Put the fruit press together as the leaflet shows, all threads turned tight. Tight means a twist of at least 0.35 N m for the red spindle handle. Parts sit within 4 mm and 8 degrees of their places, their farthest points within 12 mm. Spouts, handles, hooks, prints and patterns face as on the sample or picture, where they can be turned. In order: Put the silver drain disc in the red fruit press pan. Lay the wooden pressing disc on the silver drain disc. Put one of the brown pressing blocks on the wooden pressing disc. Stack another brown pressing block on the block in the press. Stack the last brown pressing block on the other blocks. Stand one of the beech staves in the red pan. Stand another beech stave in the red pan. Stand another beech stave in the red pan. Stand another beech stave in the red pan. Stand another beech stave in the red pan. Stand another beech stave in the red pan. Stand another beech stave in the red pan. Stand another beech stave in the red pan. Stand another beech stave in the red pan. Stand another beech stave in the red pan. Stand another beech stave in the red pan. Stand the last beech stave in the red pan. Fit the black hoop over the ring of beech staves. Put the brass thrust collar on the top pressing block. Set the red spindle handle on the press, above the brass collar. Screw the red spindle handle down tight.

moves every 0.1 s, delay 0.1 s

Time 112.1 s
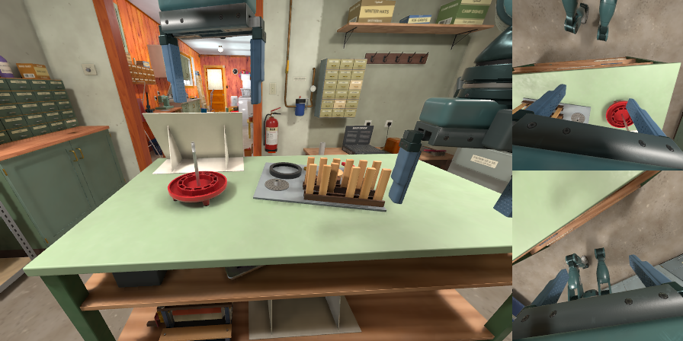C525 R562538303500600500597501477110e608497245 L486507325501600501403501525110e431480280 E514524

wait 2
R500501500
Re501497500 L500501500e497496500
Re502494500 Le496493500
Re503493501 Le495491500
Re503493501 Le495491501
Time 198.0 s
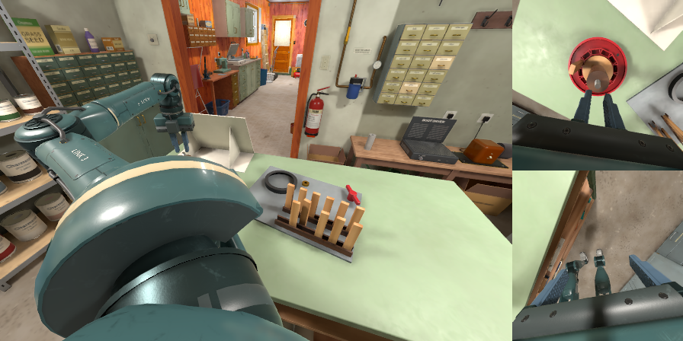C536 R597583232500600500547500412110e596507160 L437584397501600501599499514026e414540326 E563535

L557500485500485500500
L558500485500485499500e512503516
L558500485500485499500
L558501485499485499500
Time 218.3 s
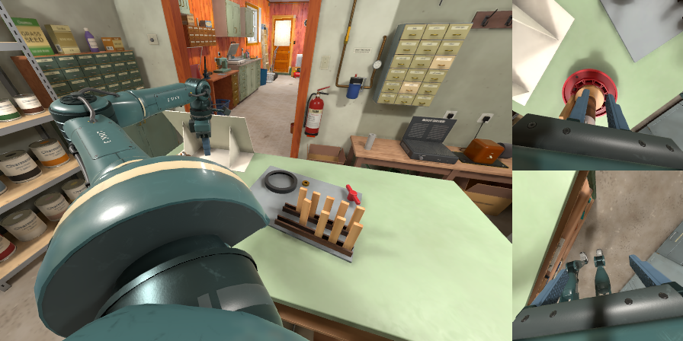C536 R597583232500600500547500412110e596507159 L458589401500600501517501401030e422534335 E563535

L560505475500515499500e513509514
L560505475499515500500
L560505475499514500500
L559505476500514499500
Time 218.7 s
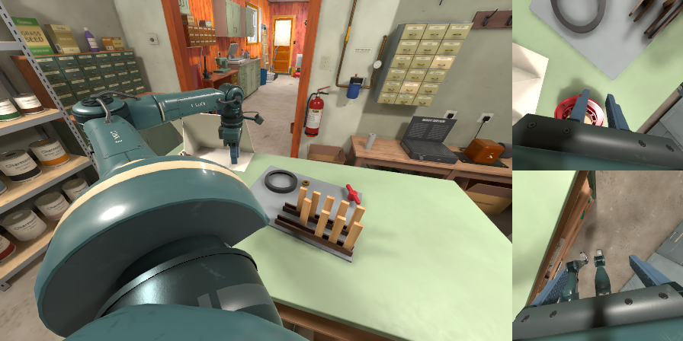C536 R597582232500600500547500412110e596507159 L485591390500600501494501400030e428537341 E563535

L559505476500515499500
L559505475499515500500
L559505475499514500500
L558505476500514500500
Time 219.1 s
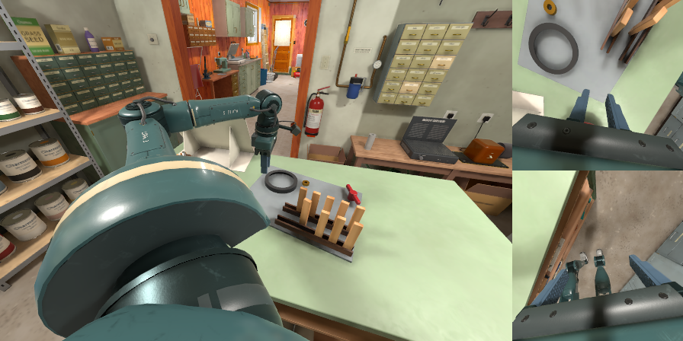C536 R597582232500600500547500412110e596507159 L511593379501600500471500404030e441542351 E563535

L556506477500514500500
L545508481500511499500e539511511
L531510487500508499500e527504506
L517510493e516502503
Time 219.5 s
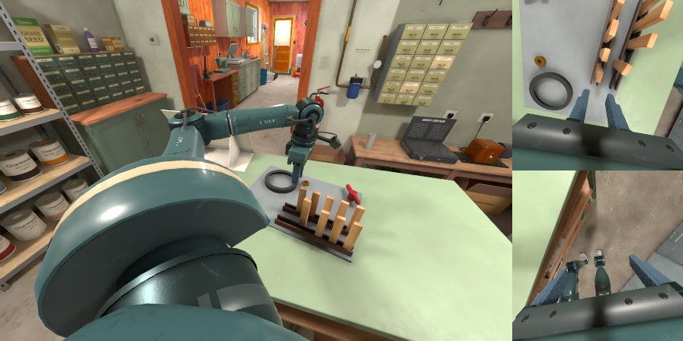C536 R597583232500600500547500412110e595507159 L535596369500600499453500412030e460549358 E563535

L506508498e505502501
L501504499e501501500
L499501500e500500500
L499500500500501500500e500500500
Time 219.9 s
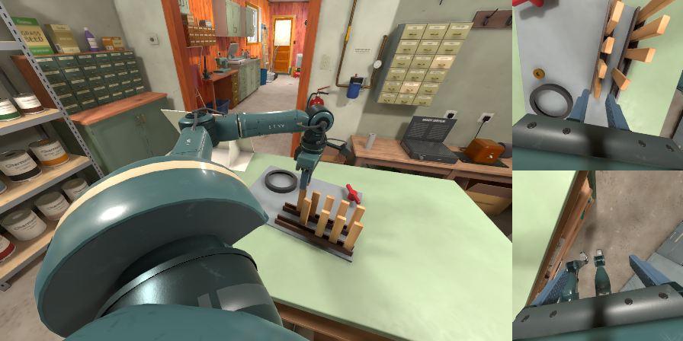C536 R597582232500600500547500412110e595507159 L540599367501600499450500413030e465550359 E563535

Le501500500
L500500500
hold
hold
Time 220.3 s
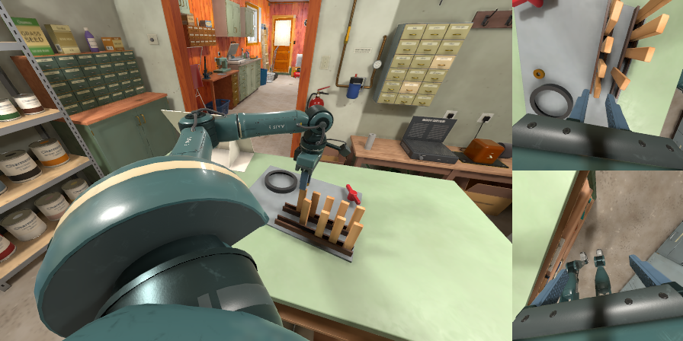C536 R597582232500600500547500412110e595507159 L539599367501600499449500414030e464550359 E563535

hold
L500502500500499500489
L500505500
L500510500500499500500
L500515500500498500500
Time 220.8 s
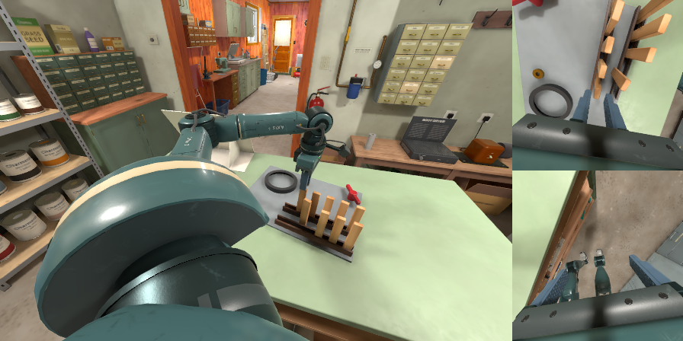C536 R597583232500600500547500412110e596507159 L540601367501600500450500413020e464550359 E563535

L500517500
L500516500
L500512500
L500507500
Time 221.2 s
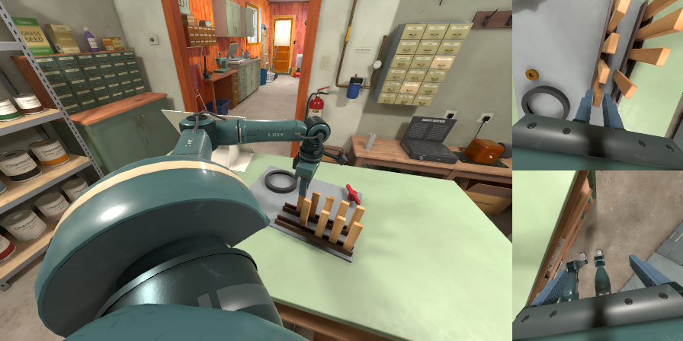C536 R597583232500600500547500412110e596507159 L540608367501600499452500413019e464552358 E563535

L500504500
hold
hold
L500500500500500500481
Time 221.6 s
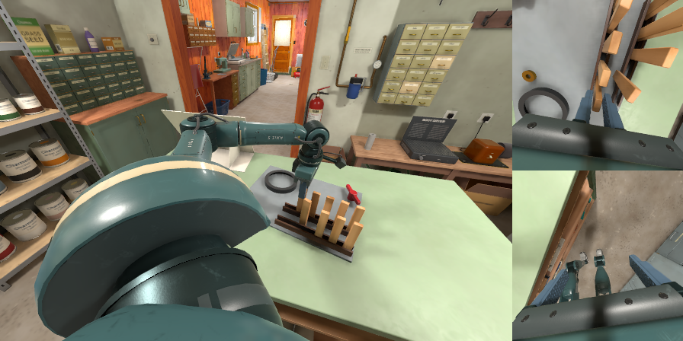C536 R597583232500600500547500412110e596507159 L540610367501600499451500413019e464552358 E563535

hold
hold
hold
hold
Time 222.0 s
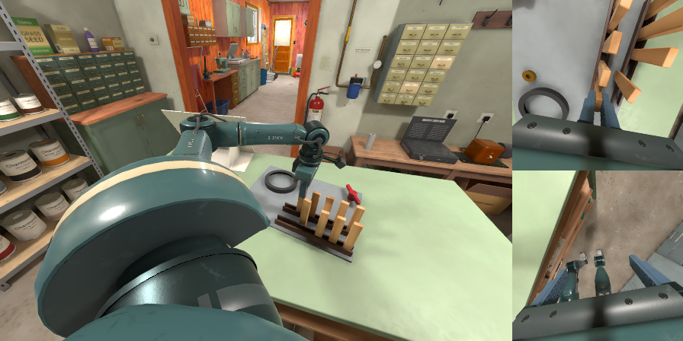C536 R597583232500600500547500412110e596507159 L540610367501600499451500413011e464552358 E563535

hold
L500494500
L500488500
L500480501
L497473502
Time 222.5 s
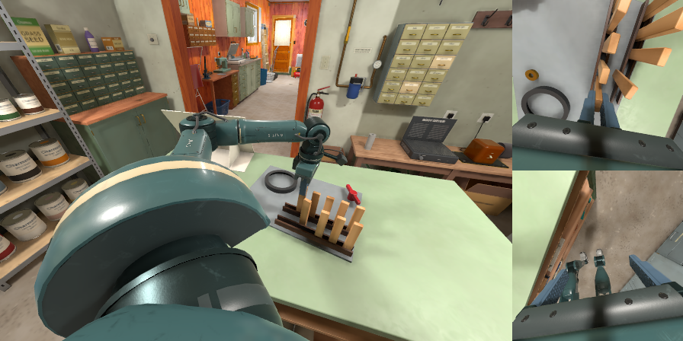C536 R597583232500600500547500412110e596507159 L539606367501600499451500413011e464551358 E563535

L487474507500498500500
L476479512500497500500
L463486519500495500500
L453493524500494500500
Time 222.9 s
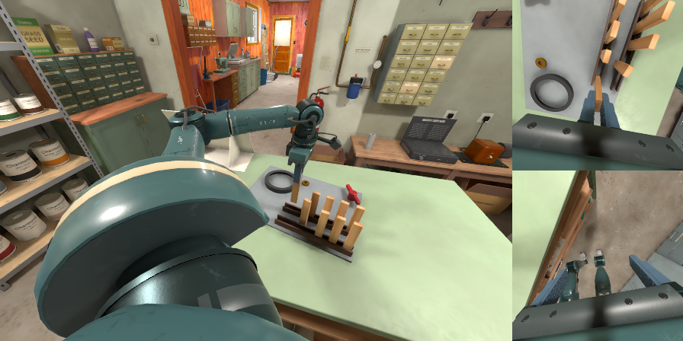C536 R597583232500600500547500412110e595507159 L532596371501600500454500411011e459548358 E563535

L448497527500493500500
L447497528500493500500
L447496527500494501500
L448496527500493501500
